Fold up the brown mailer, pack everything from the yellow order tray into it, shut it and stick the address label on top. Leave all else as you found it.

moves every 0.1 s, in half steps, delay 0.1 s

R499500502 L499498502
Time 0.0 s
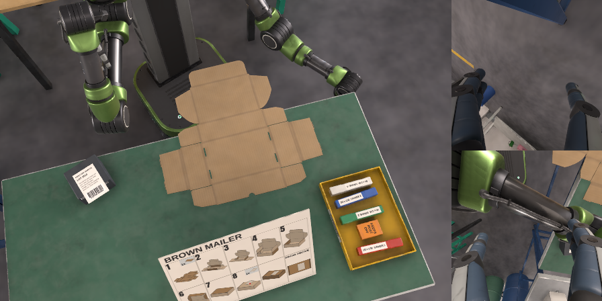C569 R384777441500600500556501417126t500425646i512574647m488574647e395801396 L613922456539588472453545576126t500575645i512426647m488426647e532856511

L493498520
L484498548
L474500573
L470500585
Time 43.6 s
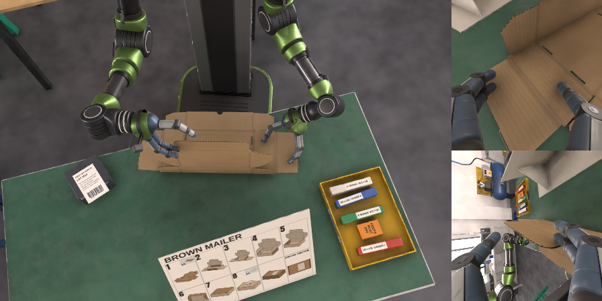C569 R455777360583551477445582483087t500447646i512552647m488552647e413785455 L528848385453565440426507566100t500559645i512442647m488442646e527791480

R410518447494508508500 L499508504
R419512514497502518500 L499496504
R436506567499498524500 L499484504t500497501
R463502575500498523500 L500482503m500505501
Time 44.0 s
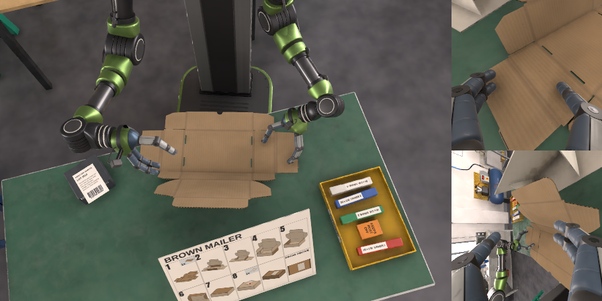C569 R441780353580554473440578482087t500447646i512552647m488552647e408781446 L528848385453566441426507567099t500558646i512442647m488442647e527791480

R483498552 L500484503t500500501m500501500
Lt500502500m500498500
Lt500502499
hold
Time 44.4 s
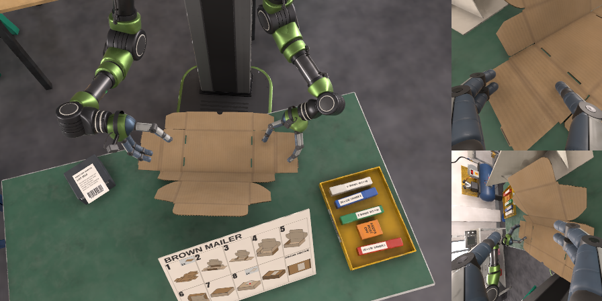C569 R437780361575561473434573482087t500447646i512552647m488552647e407783452 L528845386454566441426508566097t500558646i512442647m488444647e526791481

Lm500499499
hold
hold
Lm500499500
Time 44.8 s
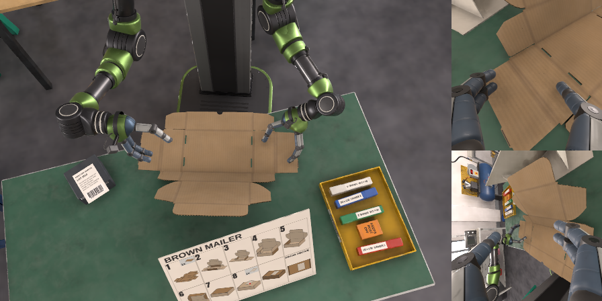C569 R437780361575561474434573482087t500447646i512552647m488552647e407783452 L528845386454566441426508566098t500558645i512442647m488443646e526791481

hold
hold
R486500545500498513500 L502484501
R474500583501496521500 L500472503
R475500586501496521500 L500472503
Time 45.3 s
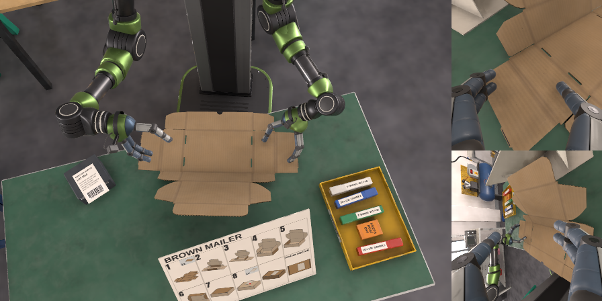C569 R436780364573563474432571482087t500447646i512552647m488552647e408784455 L528845385454566441426508566099t500558645i512442647m488442647e526791481

hold
R494500521501498506500
hold
hold
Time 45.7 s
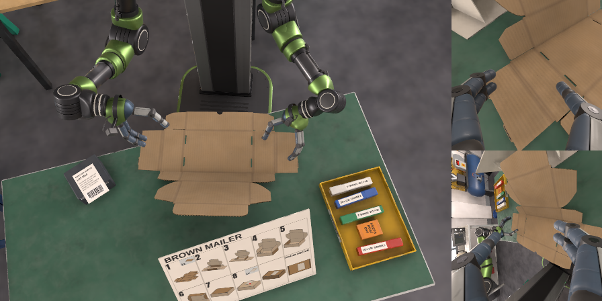C569 R434780373569568475427566481087t500447646i512552647m488552647e408786459 L528842386454566441426508566099t500558645i512442647m488442647e526791482

hold
hold
R501498506
R501498506
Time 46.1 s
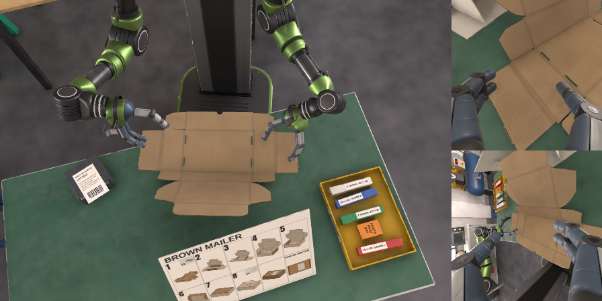C569 R434780372569569476427566481087t500447646i512552647m488552647e408786459 L528842385454566441426508566099t500558645i512442647m488442647e526791482

hold
hold
R505510519499500504500t500504500i500496500m500496500 L481486498509488494500t500497500i500503500m500504500
R512520537500502507500t500512500i500488500m500488500 L462472497519476492500t500493501i500505501m500505501
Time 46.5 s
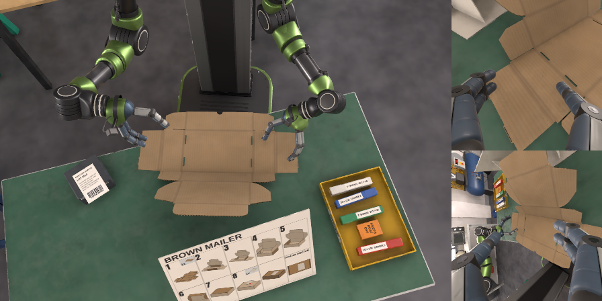C569 R434780373569569476427566481087t500448646i512552647m488552647e408786459 L528842386454566441426508566099t500558645i512443647m488442647e526791482

R517530551500504510500m500488500 L444460495527466488500t500498500i500503500m500503500
R518532556500504513500t500511500i500488500m500488500 L438456496528462486500t500493500i500505500m500505500
R518534556500504513500t500512500i500488500m500488500 L436456494528462486500t500501500i500500499m500500499
R517534553500504513500t500512500i500488500m500488500 L438456493528462486500t500502500i500499500m500499500
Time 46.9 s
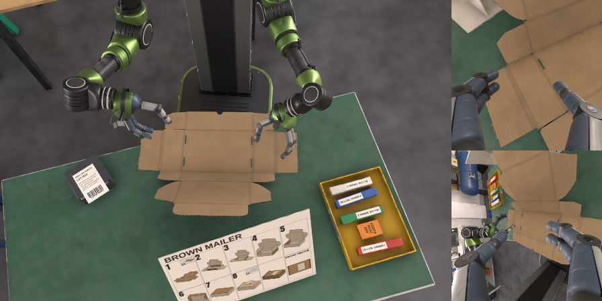C569 R436786382563573474422561483057t500463646i512537647m488537647e412789469 L519835384473579445414505550087t500552646i512448647m488448647e525790489

R517534553500504513500t500512500i500488500m500488500 L439458494528462489500
R519536555500504513500t500513500i500488500m500488500 L439460494528462489500
R522542560499504514500t500513500i500487500m500488500 L440468492526464489500
R528552566495506516500t500513500i500487500m500488500 L442478494524466491500
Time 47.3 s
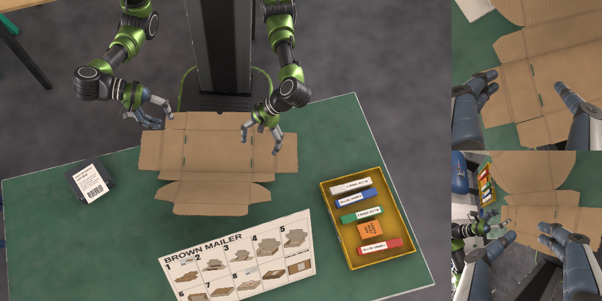C569 R439792390557578473418555485027t500478646i512522647m488522647e416790480 L509829383490589455405505532092t500555646i512446647m488446647e527790488

R536568575491506518500t500504499i500497499m500497499 L445500493519472495500
R544582584487508520500t500511496i500491497m500491497 L448518493516476499500
R549592590483510522500t500502499i500498499m500498499 L449532494514478501500
R553596593483510522500t500509497i500492498m500493498 L450534492512478501500
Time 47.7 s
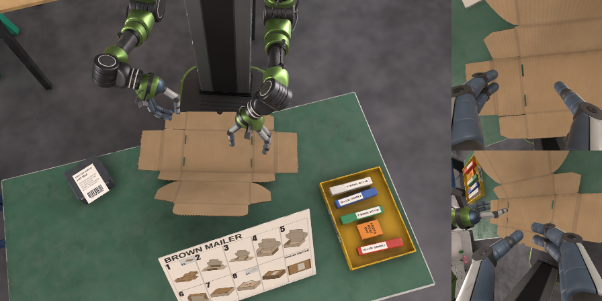C569 R446804402547581466412544485007t500489644i512513645m488513645e420790501 L501831382498593464402505517092t500555646i512446647m488446647e528790484

R553598593483510522500t500514494i500488496m500489496 L450536492512480501500
R551598592481510521500t500498502i500500502m500500502 L450538492512480501500
R546598588478508519500t500498501i500501501m500501501 L456538492509484502500
R541598584475504513500t500491504i500505503m500504503 L464536495509486502500
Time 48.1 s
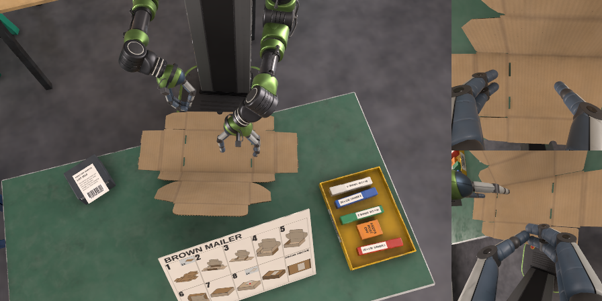C569 R453819415536583456407533487000t500494643i512508645m488509645e419785520 L494836381501595470400504507092t500555646i512446647m488446647e528791481

R536598578471500505500i500503501 L478536499
R533600573467496497500 L488536499
R529600567466494492500 L497536500
R527602563464492491500 L499536502
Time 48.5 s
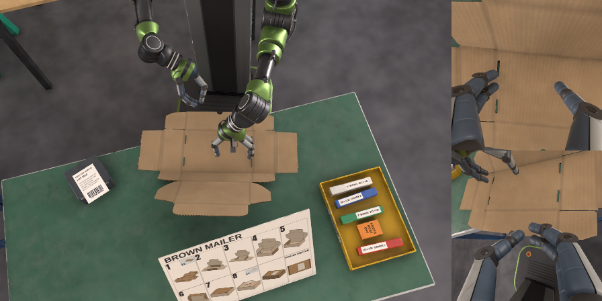C569 R459835427533575443406528481007t500488645i512512647m488512647e409776536 L490843380502596473400503502092t500555646i512446647m488446647e528791478

R520604546467490490500 L502536501
R513608525469490491500 L502534501
R507596490476492492500 L502528501
R503578462480494493500 L502520501
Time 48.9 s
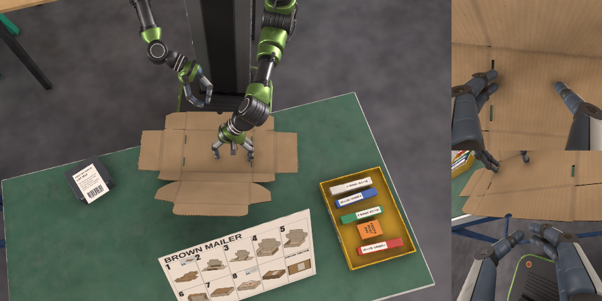C569 R463854434541560432409529470008t500487645i512512647m488512647e404777534 L490848380502596472400503502092t500555646i512446647m488445646e528791478

R501550443488496496500
R500526440
R500488457504500501500 L502520501
R500456477513500502500 Lt500501500
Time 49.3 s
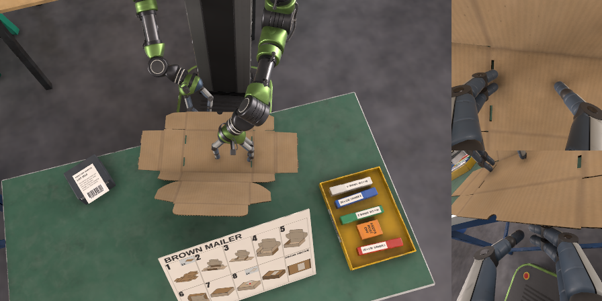C569 R463859425543556429410529468008t500487645i512512647m488512647e411782526 L490848380502596472400503502092t500555645i512446647m488445646e528791478

R501428488520502503500
R502414484524502501500 Lm500502501
R503408470529502502500 Lm500502502
R501410456533502503500
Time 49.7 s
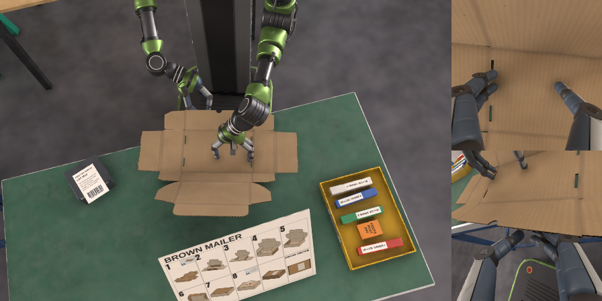C569 R463848423542565437410532472008t500487645i512513647m488512647e410780530 L489848380502596472400503502092t500555645i512446647m488445646e528791478

R500418434538502503500i500499500 L503520502m500503502
R498430420539502505500
R497452402539502505500 Lt500502501
R498474398536502505500i500497499
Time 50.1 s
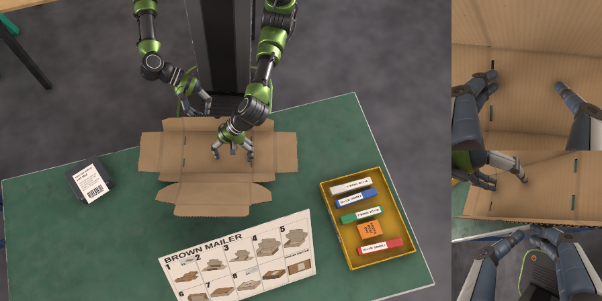C569 R463837413541578452409536481008t500487645i512513647m488512647e414785520 L490848380503596472400503501093t500555645i512446647m488445646e528791478

R498502403532502504500
R499524422525502504500
R498542446 Lt500501500
R499546469i500502501
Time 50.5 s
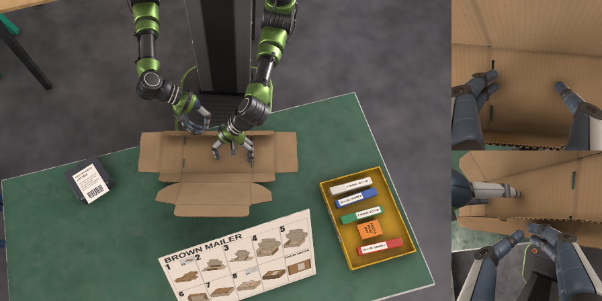C569 R462839400539585464408537487006t500487645i512509645m488512647e416789503 L490848380502596472400503501093t500556646i512446647m488446646e528791478

R501536486
R502516497i500507504
R505486516497500500500i500511506
R505460539491500498500i500514507m500502501
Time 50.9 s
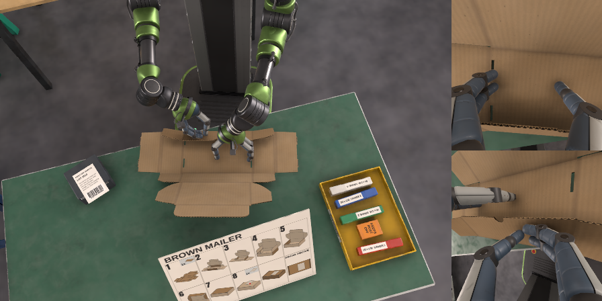C569 R462841399538585463408536487003t500487645i512503643m488511646e416789502 L490848380503596472400503501093t500555646i512446647m488445646e528791478

R505458572480498497500i500515506
R501466594471498495500i500513504
R492474590478506493500 Lm500502502
R481470568493518492500
